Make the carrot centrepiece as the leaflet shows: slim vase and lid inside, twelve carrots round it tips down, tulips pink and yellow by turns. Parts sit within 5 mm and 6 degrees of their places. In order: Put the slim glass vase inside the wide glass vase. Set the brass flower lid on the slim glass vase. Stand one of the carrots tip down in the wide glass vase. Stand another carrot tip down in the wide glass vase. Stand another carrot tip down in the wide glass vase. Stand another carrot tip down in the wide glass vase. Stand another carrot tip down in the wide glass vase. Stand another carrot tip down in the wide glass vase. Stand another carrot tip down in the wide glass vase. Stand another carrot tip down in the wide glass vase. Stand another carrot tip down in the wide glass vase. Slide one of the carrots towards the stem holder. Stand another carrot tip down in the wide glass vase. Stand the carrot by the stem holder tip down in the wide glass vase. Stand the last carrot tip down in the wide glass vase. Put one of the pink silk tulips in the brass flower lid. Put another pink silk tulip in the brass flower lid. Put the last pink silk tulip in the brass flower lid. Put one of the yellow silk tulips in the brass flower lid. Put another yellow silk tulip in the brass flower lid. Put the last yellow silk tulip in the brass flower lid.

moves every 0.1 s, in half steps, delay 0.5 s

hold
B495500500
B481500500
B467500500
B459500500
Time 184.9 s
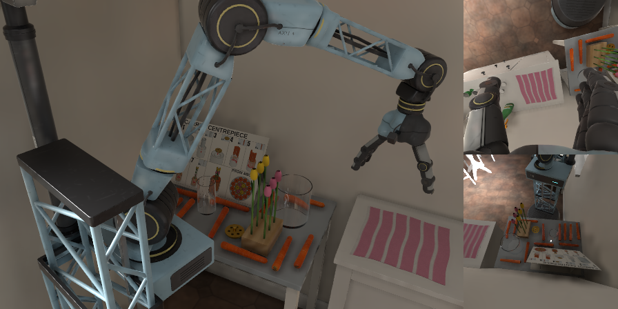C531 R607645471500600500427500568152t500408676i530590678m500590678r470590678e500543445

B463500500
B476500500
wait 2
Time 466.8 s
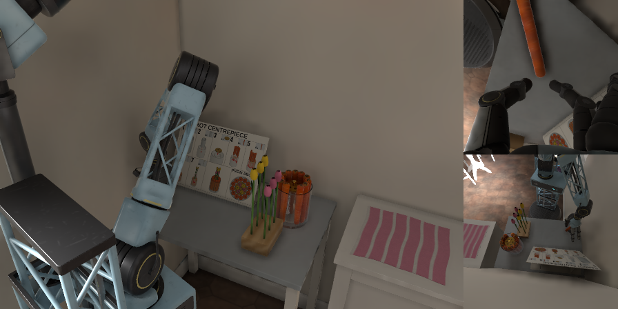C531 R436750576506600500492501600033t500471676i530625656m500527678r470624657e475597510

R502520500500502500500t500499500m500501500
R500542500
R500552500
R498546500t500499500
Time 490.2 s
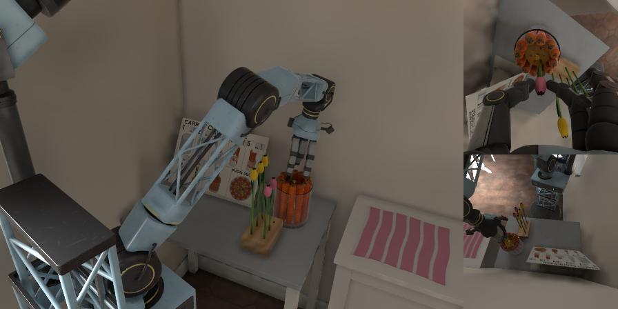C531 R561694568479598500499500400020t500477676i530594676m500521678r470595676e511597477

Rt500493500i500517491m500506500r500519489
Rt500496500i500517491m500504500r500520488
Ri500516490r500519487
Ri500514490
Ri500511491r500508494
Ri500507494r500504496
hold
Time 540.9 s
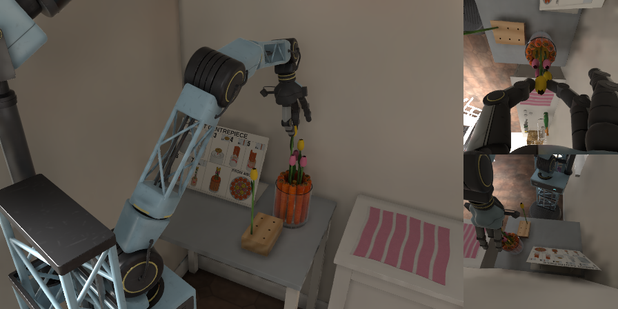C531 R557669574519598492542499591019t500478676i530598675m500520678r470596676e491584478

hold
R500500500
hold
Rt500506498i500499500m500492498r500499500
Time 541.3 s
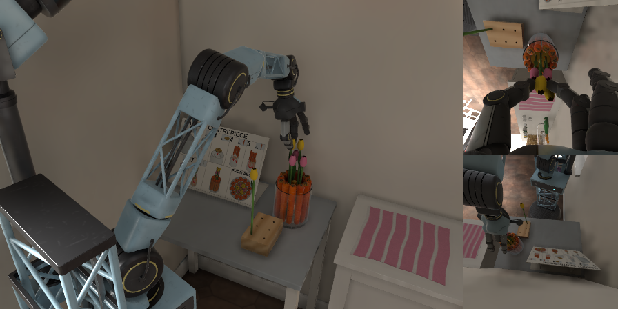C531 R557681574519598492542499591019t500478676i530598675m500520678r470596676e493586479

Rt500502499m500497499
Rt500499500i500501500m500501500r500501500
Ri500501500r500501500
Rt500499500m500501500
Rt500499500
Rt500496500m500503500
Rt500492500i500508495m500506500r500509495
Rt500494500i500514491r500517490
Ri500516490m500503500r500517490
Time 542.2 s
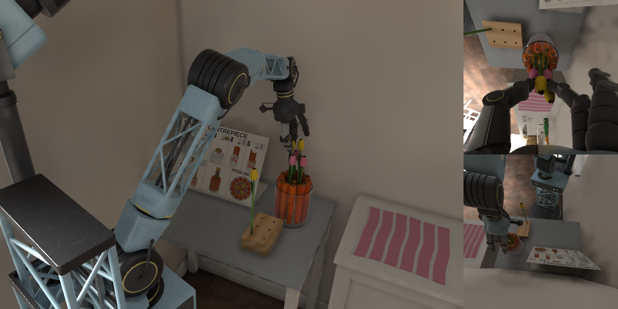C531 R557682574519598492542499591022t500477676i530599675m500522678r470596676e493586479

Ri500516489r500516489
Ri500513490r500513490
Ri500509493r500510492
Ri500505495
Rr500503497
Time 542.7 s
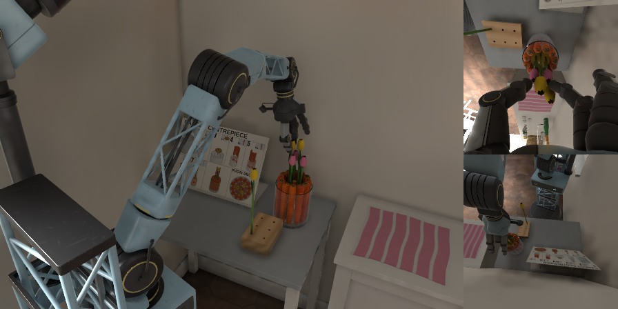C531 R557682574519598492542499591033t500471676i530608670m500527678r470607670e493586479

hold
Rr500501499
R500498500i500501499
R500494500r500501500
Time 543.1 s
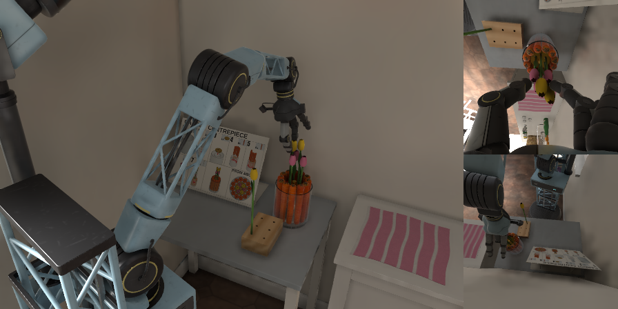C531 R557682574519598492542499591034t500470676i530623659m500527678r470622659e493586479

R500476500i500501500
R497456496
R485442484
R470438469500498500500
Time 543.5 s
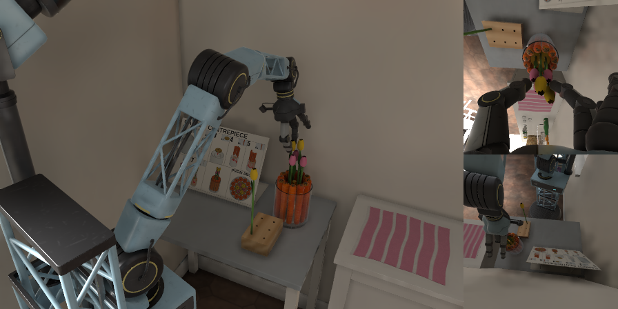C531 R557682574519598492542499591034t500470676i530624657m500527678r470624657e493586479

R446446445
R426462424498498500500
R413480412498498500500e419448421
R411494410498496502500
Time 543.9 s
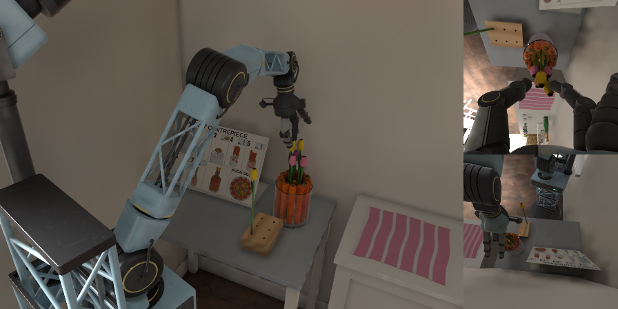C531 R557676574519598493542499591034t500470676i530626656m500527678r470625657e492585478

R413510410
R413520412498498502500
R419530419498498502500
R430532427498498502500
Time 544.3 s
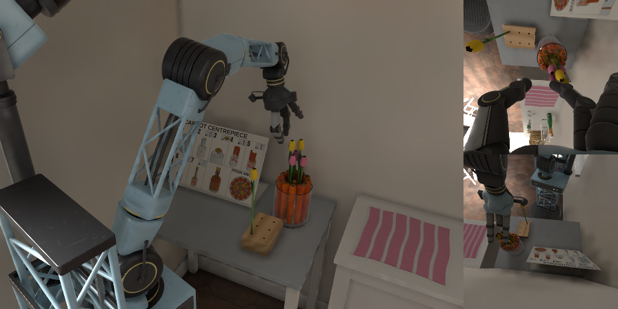C531 R545666561520598493541498591034t500470676i530625657m500527678r470625657e480576468

R450526448
R468516467498498502500
R485508484
hold
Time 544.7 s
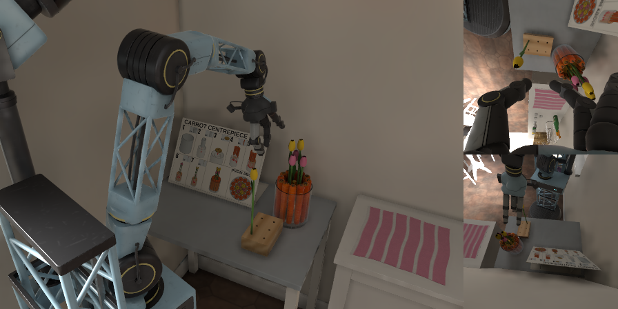C531 R526669542520598493538499592034t500470676i530625657m500527678r470625657e461567452

hold
hold
R507514503
R513530504
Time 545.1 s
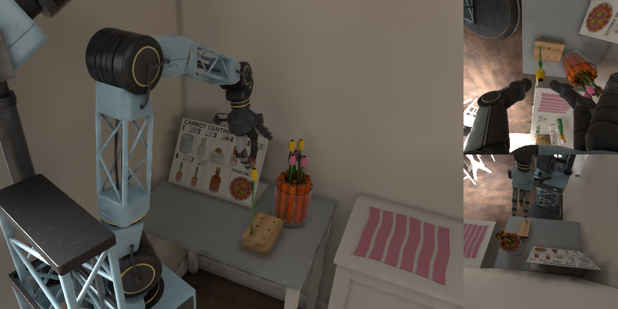C531 R517673532519598493537499593034t500470676i530625657m500527678r470625657e448565445

R517542503
R514544500
R510540498
R508534499
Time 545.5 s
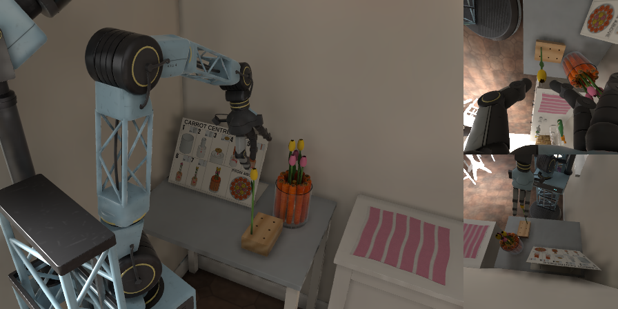C531 R517674532519598493537500593034t500470676i530625657m500527678r470625657e448565445

R504518499
hold
hold
hold
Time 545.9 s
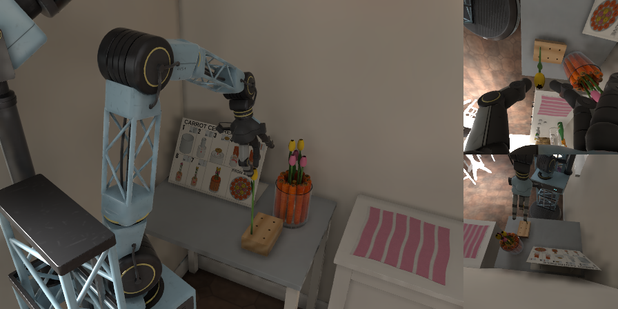C531 R520682533519598493537500593034t500470676i530625657m500527678r470625657e453565447

hold
R500500498t500504500m500497500
R501500496t500505500m500495500
Rt500505500
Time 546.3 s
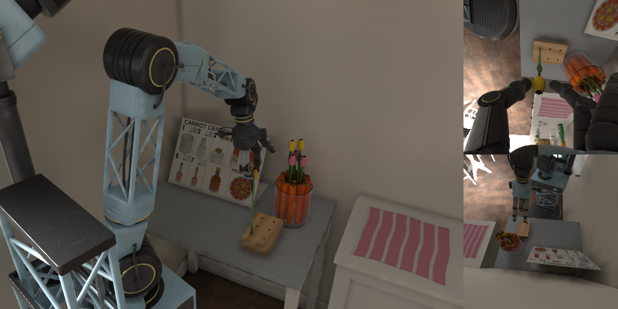C531 R520686533519598493537500593034t500470676i530625657m500527678r470625657e455566449

Rt500505500m500495500
Rt500505500m500495500
Rt500505500m500495500
Rt500505500m500495500
Rt500502499m500496499
Rt500504498i500497503m500492497r500497503
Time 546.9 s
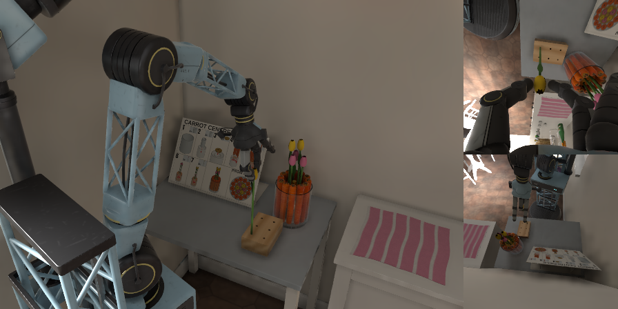C531 R521686532519598493537500593026t500474676i530625657m500524678r470625657e455566448

Rt500507497i500492507m500488495r500492506
Ri500491508r500491508
Rt500509497i500491507m500488496r500492506
Ri500491507r500492506
Ri500492505r500492506
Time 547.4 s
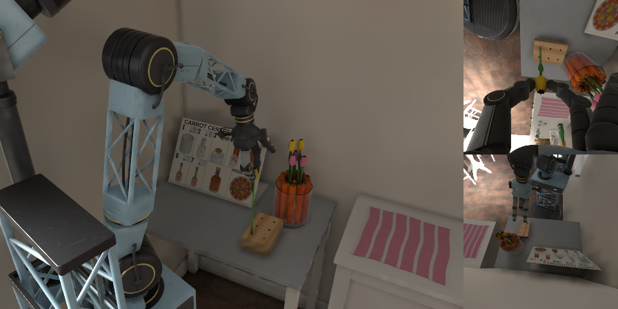C531 R521686532519598493537500593019t500478676i530625657m500520679r470625657e455566448

R500496500t500508497i500493505r500492505
R500478500r500492505
R500458500i500495503r500495503
R500442500i500499501r500494503
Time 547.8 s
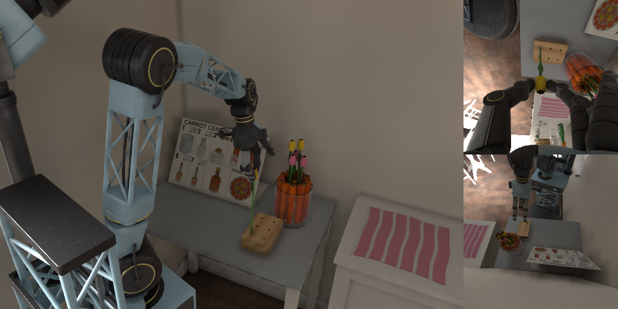C531 R521686532519598493537500593018t500478676i530615665m500519678r470615665e455566448

R500436500
R502432500i500499500r500496502
R506430501498494500500i500500499r500496502
R524430510498476500500i500499500r500496502
